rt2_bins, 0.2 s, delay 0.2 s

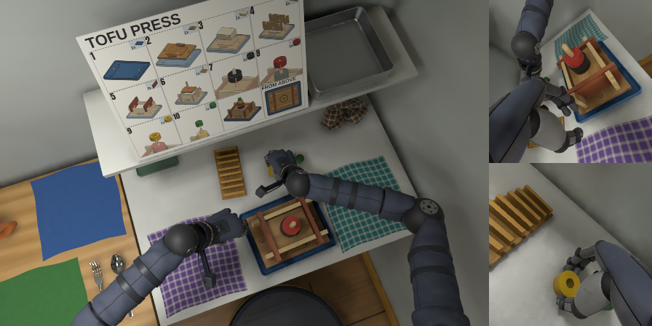R 623 -126 20, 0 0 -100, 100 0 0, 35, tips 15 21 124, 24 70 125, 6 71 125, -9 41 57, -21 40 52. L 457 75 162, 0 0 -100, -12 99 0, 26, tips 15 -27 124, 24 -67 126, 7 -67 125, -10 -40 66, -22 -39 59. Base. Camera 341 84 1180, 28 -11 -96, -33 -94 1

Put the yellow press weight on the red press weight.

0 128 128 139 128 128 128 201 128 128 128 128 128 128 128 128 128 128 128 128 128 129 127 128 128 128 128 128 128 188 128 128 128 128 128 128 128 128 128 128 128 128 128 128 128 128 128 128
